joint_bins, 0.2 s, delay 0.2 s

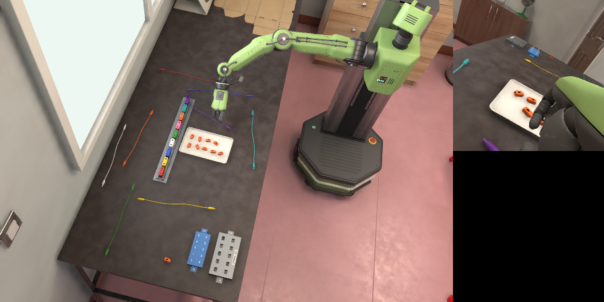R joints -39 100 46 49 105, 437 -680 53, 21 13 -97, 98 -2 21, 10, tips 17 29 106, 18 65 108, 6 43 74, -10 40 66. Torso joints 498. Base. Camera 1622 -505 1669, -53 -6 -84, -23 97 7

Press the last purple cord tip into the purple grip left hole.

121 130 131 126 157 27 128 128 128 128 128 128 128 128 128 128 128 128 128 128 128 128
